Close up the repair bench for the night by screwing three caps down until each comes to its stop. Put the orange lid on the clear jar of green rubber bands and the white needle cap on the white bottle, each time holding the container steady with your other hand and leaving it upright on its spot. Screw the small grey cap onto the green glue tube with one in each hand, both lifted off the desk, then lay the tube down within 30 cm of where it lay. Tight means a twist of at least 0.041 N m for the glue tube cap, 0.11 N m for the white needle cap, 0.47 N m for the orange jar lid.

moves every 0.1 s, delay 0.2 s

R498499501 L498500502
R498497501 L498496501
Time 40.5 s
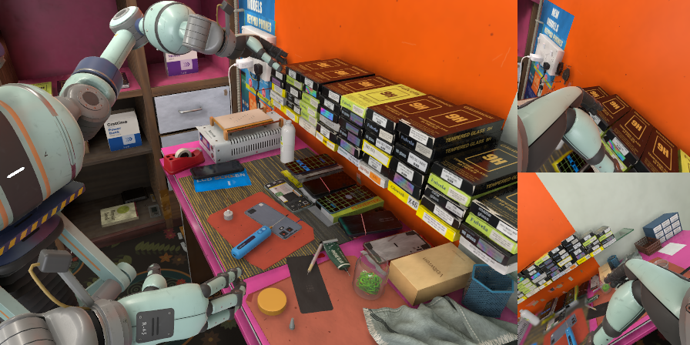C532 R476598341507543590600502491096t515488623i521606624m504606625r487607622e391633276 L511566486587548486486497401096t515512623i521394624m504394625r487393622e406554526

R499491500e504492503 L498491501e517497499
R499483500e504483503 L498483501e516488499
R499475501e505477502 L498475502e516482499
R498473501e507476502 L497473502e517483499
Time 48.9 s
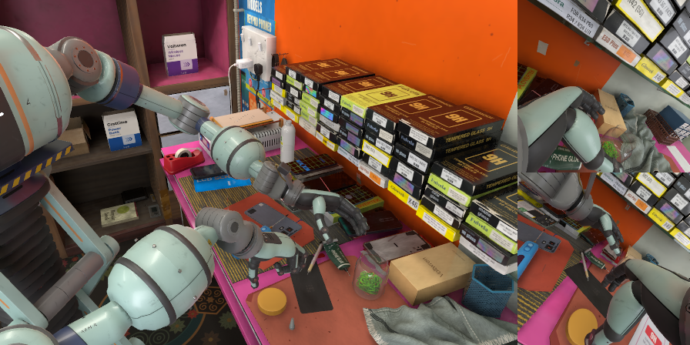C532 R505647384502600502590498543078t515500624i524594625m506594625r490540566e426603312 L548639409544539419413496451082t515502624i521404625m504405625r488404622e446607494

L503497495503495498500
L501498498
hold
hold
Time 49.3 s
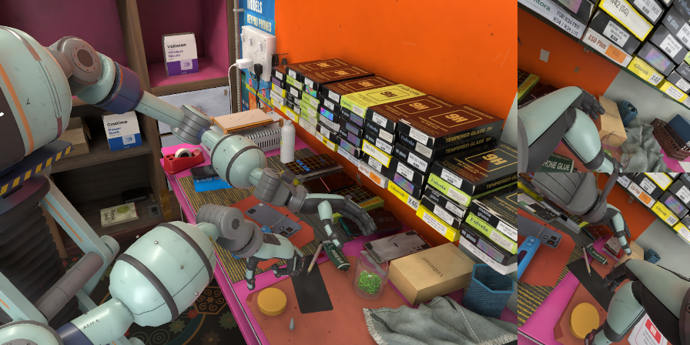C532 R505647384500600500591500542078t515500624i524594625m506594625r490540566e427602312 L551638406551541424417501444082t515502624i521404625m504405625r488404622e448610489

L498499501
hold
hold
R497498501 L497498501
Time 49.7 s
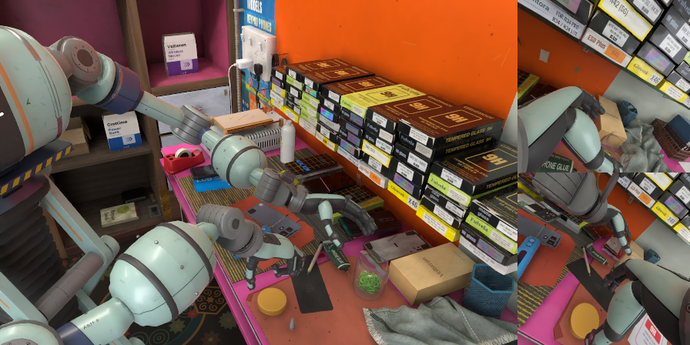C532 R505647384500600500591500542078t515500624i524594625m506594625r490540566e427602312 L551638406551541424417500444082t515502624i521404625m504405625r488404622e448610489

hold
hold
L498499501
hold
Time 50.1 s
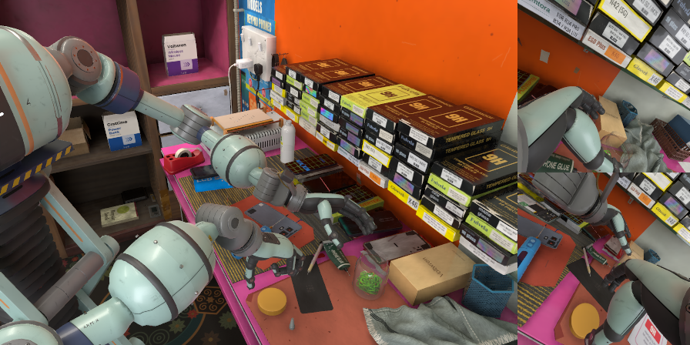C532 R504647384500600500591500542078t515500624i524594625m506594625r490540566e427602312 L550637406551541424417500444082t515502624i521404625m504405625r488404622e447610489

R498500500 L499500499
R498504500 L502504494
R498508500 L506509487
R499513500 L510514481e514510468
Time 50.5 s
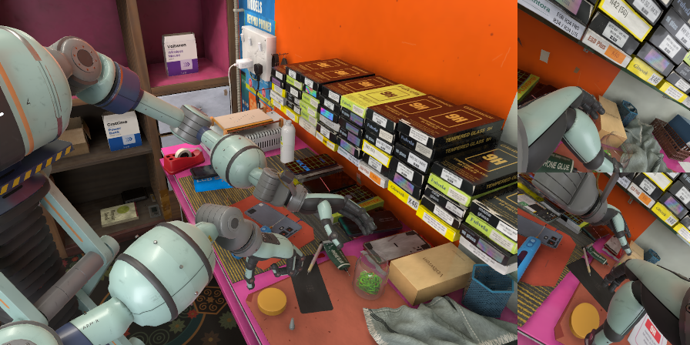C532 R504648384500600500591500542078t515500624i524594625m506594625r490540566e426603312 L551638405551541424417500444082t515502624i521404625m504405625r488404622e448611488

R499517500 L511516479
R498519499 L511516479499500500500
R498518500 L509516481
R498517500 L508515485500500500500
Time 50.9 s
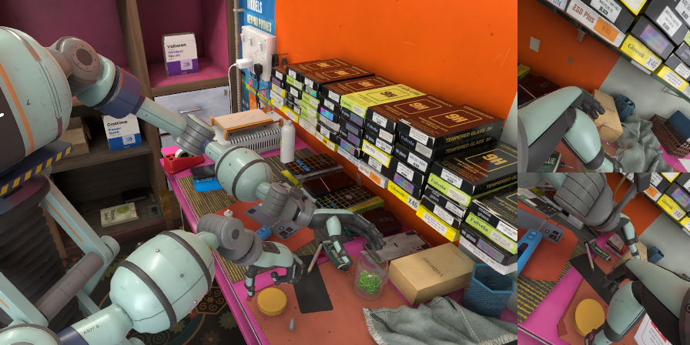C532 R504655384500600500591500542078t515500624i524594625m506594625r490540566e425606313 L556645397551540424417500445082t515502624i521404625m504405625r488404622e451615478

R498515500 L506515488
R498512500 L504515491
R498509501 L503514493
R498507501 L503511494
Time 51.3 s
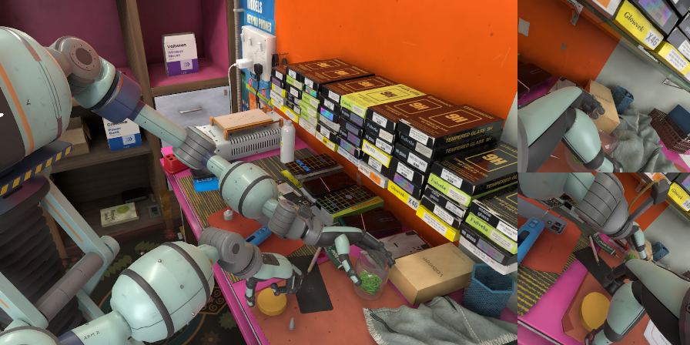C532 R504662383500600500591500542078t515500624i524594625m506594625r490540566e423608314 L560652391551540424417500445082t515502624i521404625m504405625r488404622e452618468

R498505500500499500500 L502508496e502506474
L500504498
hold
Li500501500
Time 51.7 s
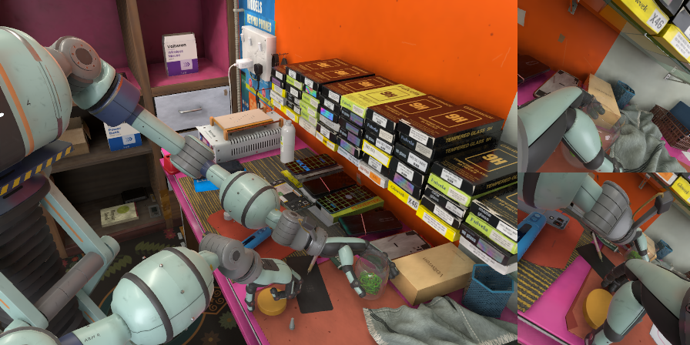C532 R504664383500600500590500543078t515500624i524594625m506594625r490540566e423609315 L561656389551540424417500445082t515502624i521404625m504405625r488404622e451621463

hold
Rt500504500i500498500m500498500 Lt500496500m500502500r500502500
Rt500506500i500495500m500495500 L499499500t500493500m500505500r500505500
Rt500506500 Lm500505500r500505500
Rt500506500i500495500m500495500 Lt500493500m500505500r500505500
Rt500506500i500495500m500495500 Lt500493500m500505500r500505500
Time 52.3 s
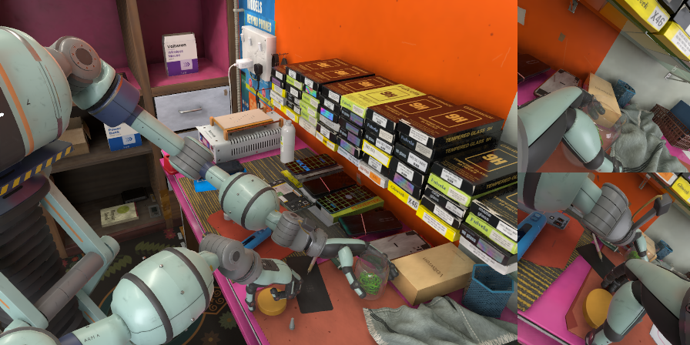C532 R504664383500600500590500543071t515504624i524590625m506591625r490540566e423609315 L561656389551541424417500445076t515497624i521405625m504408625r488407621e451621463

Rt500505500i500495500m500495500 Lm500505500r500505500
Rt500505500i500495500m500495500 Lt500495500m500505500r500501500
Rt499500500i500495500m500495500 Lt500495500m500505500r500499500
Ri500500499m501500500 Lm500505500r500498500
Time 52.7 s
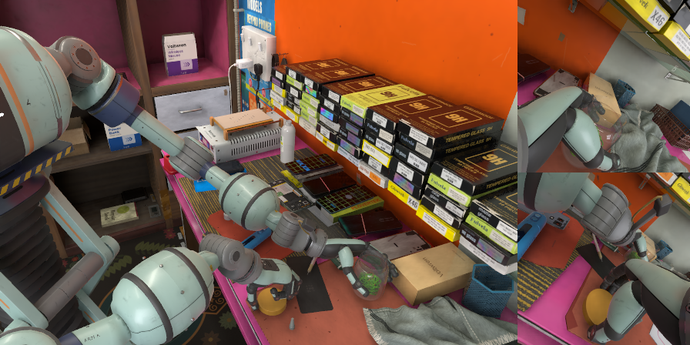C532 R504664383500600500590500543060t515510624i524585625m506585625r490540566e423609315 L561656389551541424417500445066t515490624i521405625m504414625r488412621e451621463

Rt501517499i499494500m500493499r500500498 Lt500496500m500505500
Rt503533494i499487499m500487497r500500497 Lt500501500m500505500
Rt504542489i498481498m499481495 Lt500492500i500507501m500502500r500501500
Rt503539490i499480497m500480495r500500497 Lt501477496i499516501m500506498r500504500
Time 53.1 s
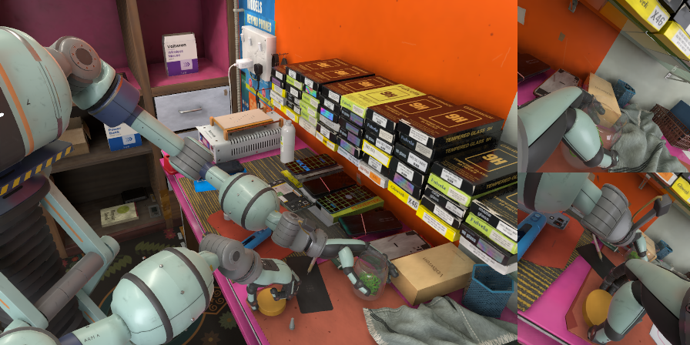C532 R504664383500600500590500543057t515511624i524583625m506584625r490540565e423609315 L561656389551541424417500445059t515486624i521405625m504418625r488411621e451621463

Rt503540489i498478496m500477494r500500497 Lt503463490i499523500m500510497r500506500
Lt503464489i499519499m500513497r500506500
Rr500500497 Lt503463488i500517498m500517496r500507500
Rt503541488i498479497m499478494 Li500514499r500507500
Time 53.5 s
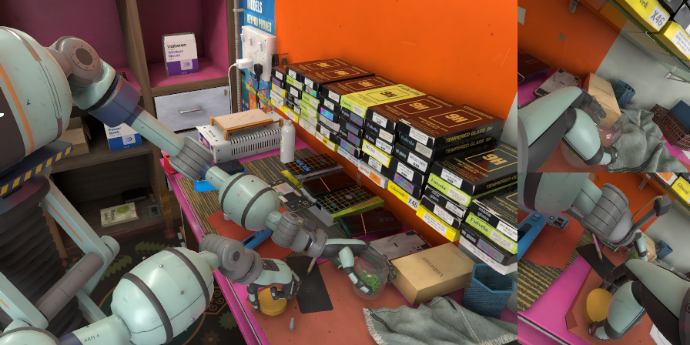C532 R504664383500600500590500543055t516513624i524582625m506583625r490540561e423609315 L561656389551541424417500445047t516481623i521417626m504419625r488413621e451621463

Li500512499
Rr500501497 Lt502465488i500510500r501507500
R498497501 L498497501
R496489500 L496492500
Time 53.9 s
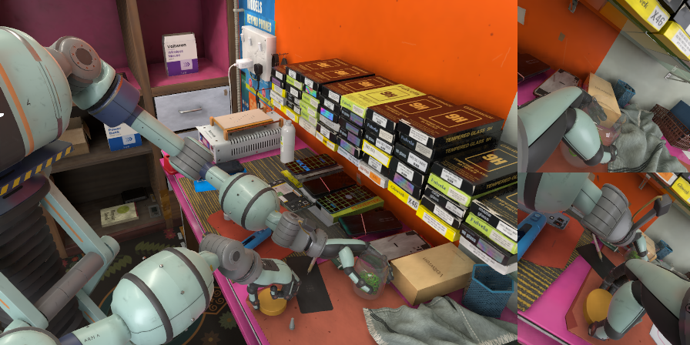C532 R504664383500600500590500543054t516513625i524582625m505583625r490540559e423609315 L561656389551541424417500445045t516480623i521420625m504420625r487414622e451621463

R493479499r500501499 L493486500
R490466498e506487490 L490478499
R488456498e508483488 L486472498
R488450499500499500500e509480488 L478471497500498500500
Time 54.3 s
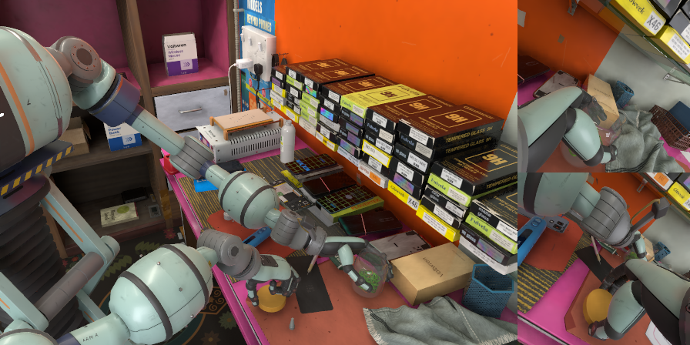C532 R503658383500600500590500543054t516513625i524582625m505583625r490542556e423607312 L560653389551541424417500444045t516480623i521419625m504420625r488414622e451620466

R489452499500496500500 L468476495500495500500
R494458501500489500500 L461484493500492500500t501465489
R499469502499484501500 L458492492500491500500e485515490
R504483504499482501500 L457498491500491500500e484516487
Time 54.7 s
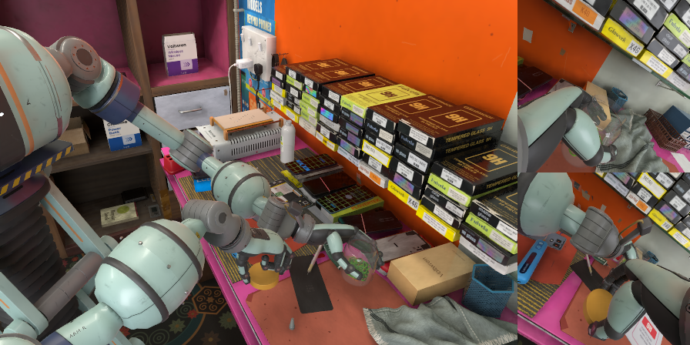C532 R499638383501600500588499547054t516513625i524582625m505583625r490542556e427599306 L550642387554541427420500440045t516480623i521419625m504420625r488414622e447622471

R506493505500482500500 L457499492500490500500e483517484
R509494510500481500500 L453503489501489497500t503465488i500515499m501514497r500506500e478522477
R508497513499480501500 L454501487501486496500e478523469
R509500512500480500500m501487495r500501500 L456503485501488498500e480520468
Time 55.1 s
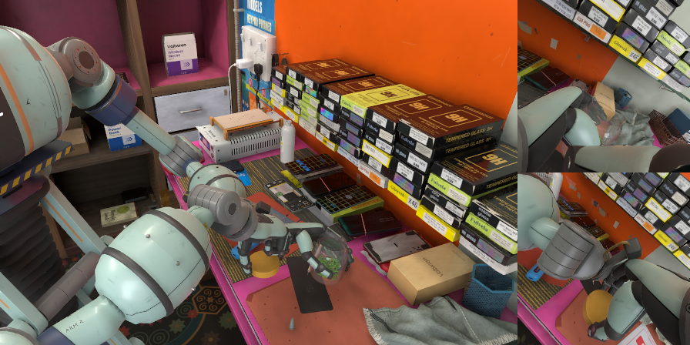C532 R501633383501600500574499568054t515510624i523579626m505580625r490542556e429594305 L533641385561542432426497432045t516480623i521419625m504420625r488414622e438628470

R515501512500481499500 L453505480502490498500e480519467
R494502500499502501500t493555488i499494498 L505496503500500499500e508498494
R499496498501507498500i498503502m500502502 L516492504501502500500
R499503501500503501500t503551489i498490498m500490497
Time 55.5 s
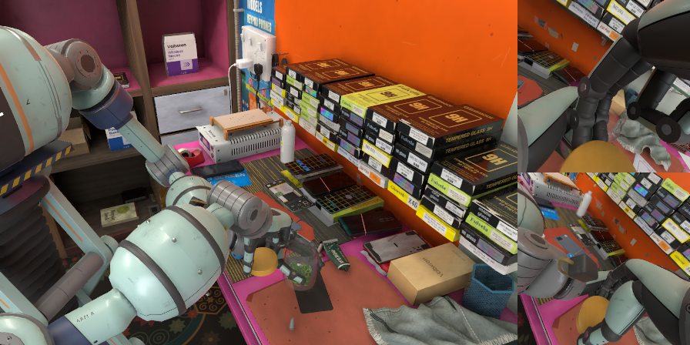C532 R502631384501600501553499585054t517494624i524561621m506564620r490543556e431591305 L521645384565540436432494427044t516479623i521420625m504420625r488414622e433630471

Ri498482496m500483495
Rt501543490
R498501501i499481496 L498499498
R497498499499498501500 L498504499502499499500
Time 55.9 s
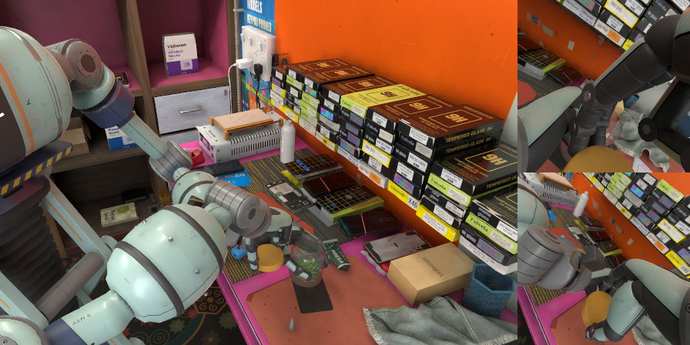C532 R502630383502600502559498581054t518508624i523577625m505577624r490543556e430591305 L527643387564540435431495428044t517480623i521420625m505420625r488414622e435629471

R497494497498495501500 L498510500503499499500
R500491496498492501500 L497515501503499498500
R502492498498490501500 L494516501503499498500
R506497504499489501500 L488513497503498498500
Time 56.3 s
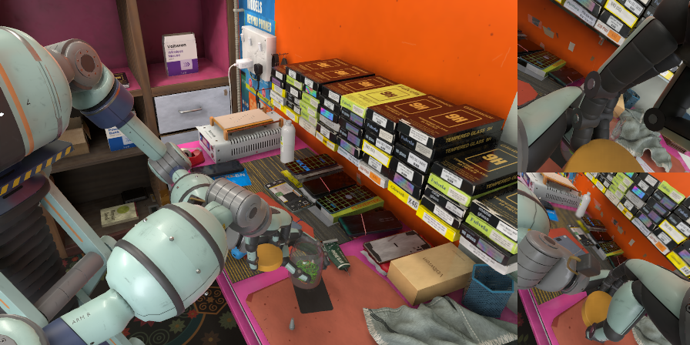C532 R502628382501600500555499583054t517508624i524577625m506578624r490543556e431589305 L526646387565541437431498428044t517480623i521420625m505420625r488414622e433631470

R508502510499488501500 L482509494502496499500e496507484
R510503513500488500500 L478505490500495499500e495507481
R510503513500488500500 L477502489500495499500
R509504512500488500500e512491532 L478501489500494500500t501465488m500513497
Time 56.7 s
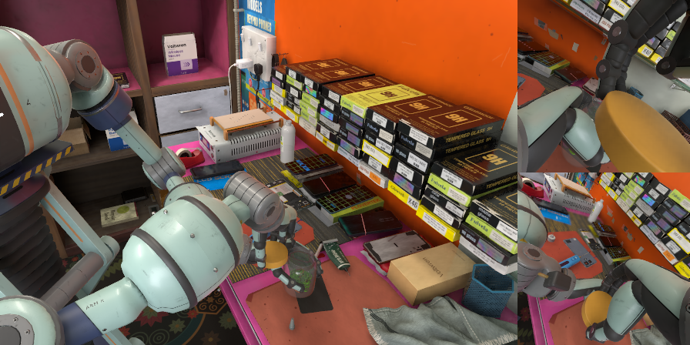C532 R505628385499600499540501592054t517508624i524577625m506578625r490543556e435587312 L521651385569542440434502425044t517480623i521420625m505420625r488414622e429634466

R506506510499489500500e511488529 L479503489500495500500
R503509506499491500500e509490525 L482505491500496500500
R501510503500493499500e507494520 L485507494
R499510501500495499500t501543490m500481494e504498516 L489507496500499500500
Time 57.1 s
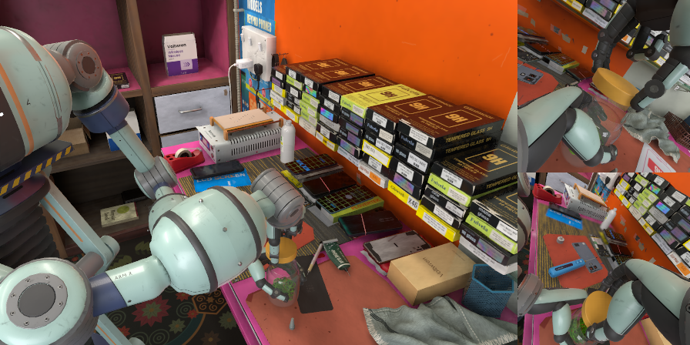C532 R509630389499600499524501597054t517508624i524577625m506578625r490543556e438583321 L513652381573541445440502420044t516480623i521420625m504420625r488414622e424637460

R497507500500496500500e503499515 L493505498
R497503500e502499513 L497502500
hold
hold
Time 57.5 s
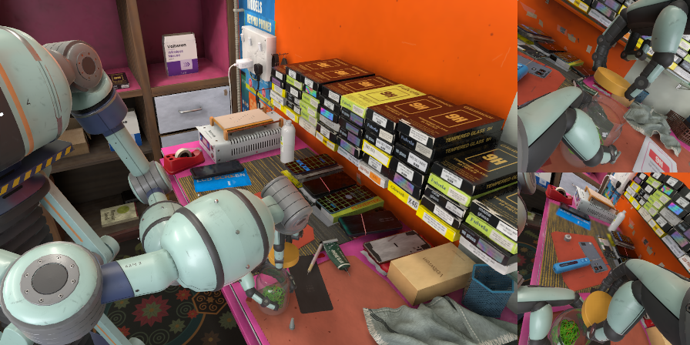C532 R510634390499600500517501599054t517508624i524577625m506578624r490543556e439583323 L509655379574541447441501419044t516480623i521420625m504420625r488414622e422638459

hold
L499499500
hold
L500499500
L500499500
hold
